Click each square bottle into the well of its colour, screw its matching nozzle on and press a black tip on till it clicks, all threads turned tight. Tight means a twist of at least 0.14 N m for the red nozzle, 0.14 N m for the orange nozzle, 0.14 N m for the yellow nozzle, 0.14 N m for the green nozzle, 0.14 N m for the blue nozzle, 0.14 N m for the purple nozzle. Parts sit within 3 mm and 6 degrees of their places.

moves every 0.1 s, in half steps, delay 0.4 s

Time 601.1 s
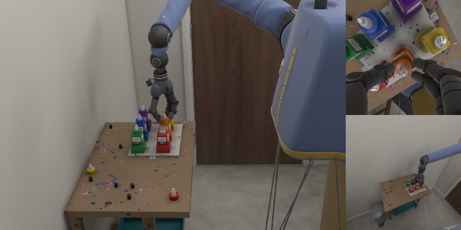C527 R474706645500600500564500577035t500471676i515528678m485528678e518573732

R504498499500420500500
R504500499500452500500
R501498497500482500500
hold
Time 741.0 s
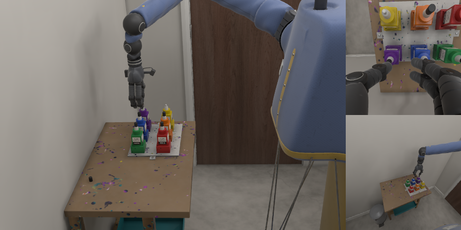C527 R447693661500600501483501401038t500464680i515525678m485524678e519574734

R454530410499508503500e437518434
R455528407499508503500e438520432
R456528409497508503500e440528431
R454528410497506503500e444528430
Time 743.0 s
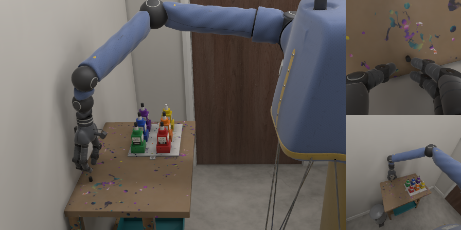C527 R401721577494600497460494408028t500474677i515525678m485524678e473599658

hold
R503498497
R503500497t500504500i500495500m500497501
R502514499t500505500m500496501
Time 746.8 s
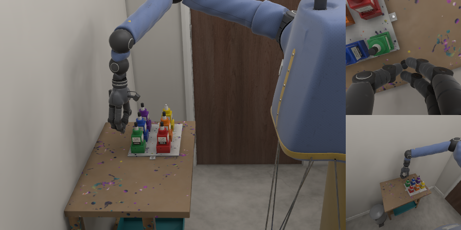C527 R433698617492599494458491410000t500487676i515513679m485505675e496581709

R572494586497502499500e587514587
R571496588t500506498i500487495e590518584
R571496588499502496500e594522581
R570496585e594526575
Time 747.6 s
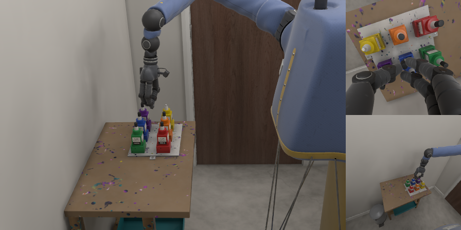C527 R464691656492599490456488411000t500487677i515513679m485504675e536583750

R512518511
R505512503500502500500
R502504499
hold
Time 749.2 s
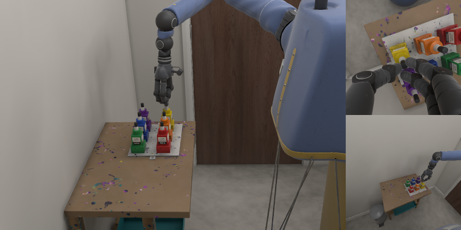C527 R475699670494599490455488411000t500487677i515513679m485504675e548590758

R501500497t500499500i500499500
R501498497t500498500i500502500m500502500
R501494497t500497500i500503500m500503500
R501486497t500496500i500504500m500505501
R501480496502500499500t500492499i500508499m500511501
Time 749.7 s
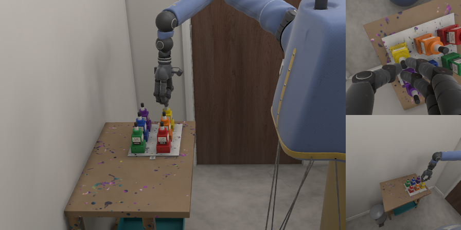C527 R475699670494599490455488411000t500487677i515513679m485504675e548590758

R499476485505500496500t500490500i500510499m500515502
R496478476507500496500t500493500i500508499m500514502e464468472
R491486465510500492500e444454457
R492492463512500492500i500501500m500505501e437446447
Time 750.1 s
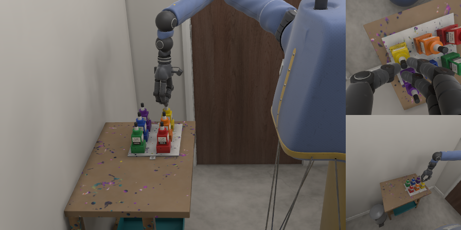C527 R475698670494599490455488411007t500482677i515516679m485508676e548589758

R495496470511500494500e450462457
R498498482506500498500e473484475
R502502493502500499500
R504502499
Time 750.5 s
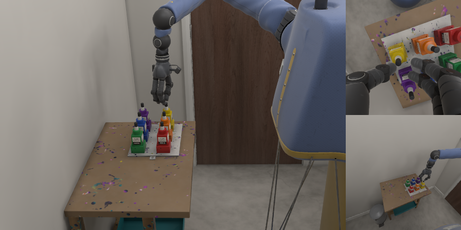C527 R474695665498600496455495411027t500474677i515525678m485522678e536579749

R504506501
R505510503
R506514504t500499500
R508518506t500498501
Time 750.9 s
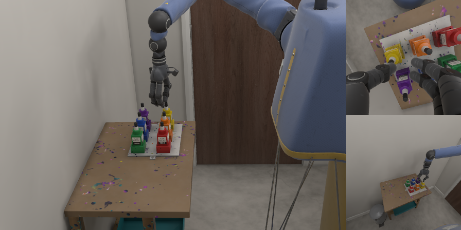C527 R473695662500600500455500411027t500474677i515525678m485524678e533577746

R508522506t500496502
R508526504t500494503
Rt500492504
R504522501497500499500t500489505
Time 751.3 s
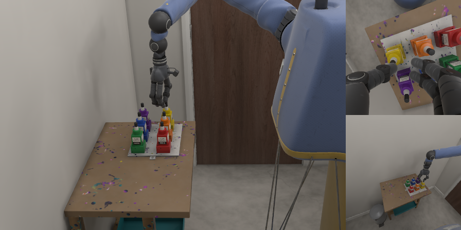C527 R474696663500600500455500411024t500478675i515525678m485524678e533578746

Rt500488506
Rt500486506
R503520497t500485507
R498514488t500484507
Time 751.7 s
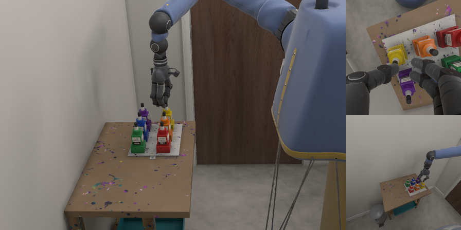C527 R474696664500600501455501411021t500481673i515525678m485524678e533578746

R493506479t500483507
R493500479t500484505
R498492486
R500484494t500493502
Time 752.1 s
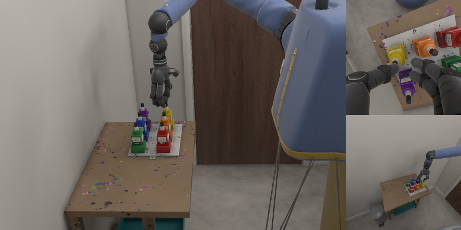C527 R474696664501600501455502411023t500479674i515525678m485524678e532577745

R503474497t500498500e518490511
R503466497t500508497
R503466495t500511497
R501478496t500509497
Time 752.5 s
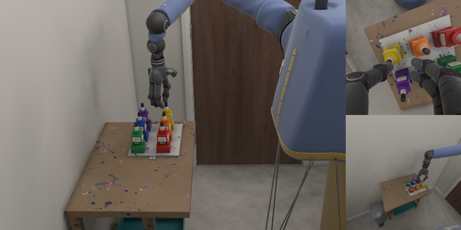C527 R472695660501600501455502411036t500466680i515525678m485524678e530577743

hold
Rt500502499
hold
R504492499t500496500i500504500m500505500
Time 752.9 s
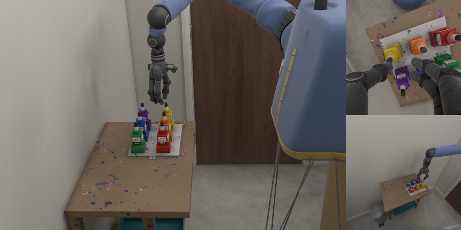C527 R472689660500600500455500411031t500471678i515525678m485524678e532573744

R509468495t500488500i500512500m500513500e513480502
R516444491t500480500i500520500m500521500e524446496
R536428482t500478500i500522500m500522500e530442496
R559428474t500485500e535456503
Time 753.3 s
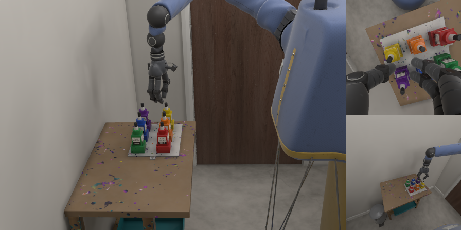C527 R472689660500600500455500411028t500474677i515525678m485524678e533573744

R576438469e535472510
R582448467e530478509
R580454468e528480508
R574458470m500501500e527478504
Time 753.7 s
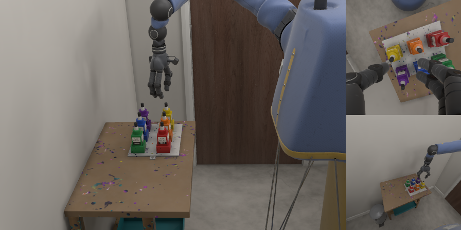C527 R475679659500600500455500411063t500456677i515542678m485542678e536565743

R559468474e527470500
R538478481e523466494
R520488489e518478498
hold
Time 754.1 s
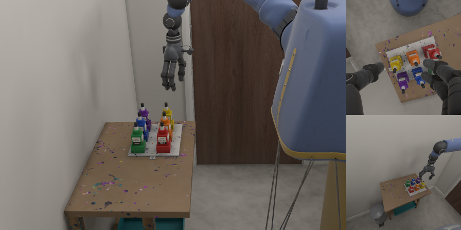C527 R493667652499600500455500411079t500448677i515550678m485550678e544556744

hold
hold
hold
hold
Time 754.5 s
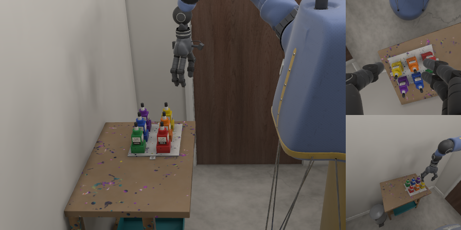C527 R500663649500600500455500411079t500448677i515550678m485550678e547550743

hold
hold
hold
hold
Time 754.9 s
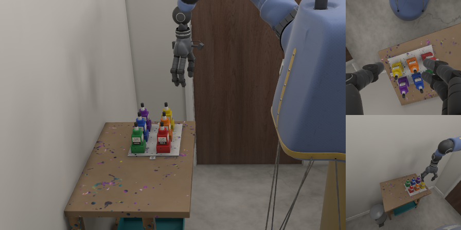C527 R500663649500600500455500411079t500448677i515550678m485550678e547550743

hold
hold
hold
hold
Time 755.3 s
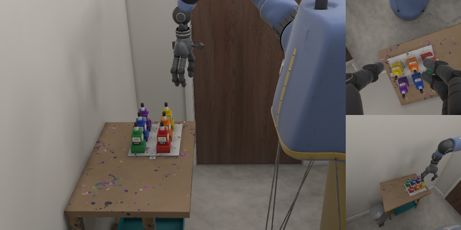C527 R500663649500600500455500411079t500448677i515550678m485550678e547550743

hold
hold
hold
hold
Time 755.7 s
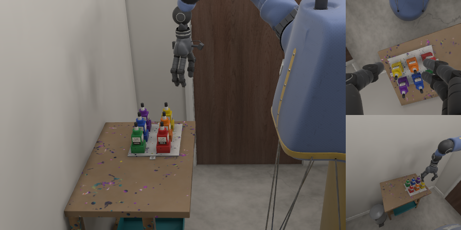C527 R500663649500600500455500411079t500448677i515550678m485550678e547550743

done
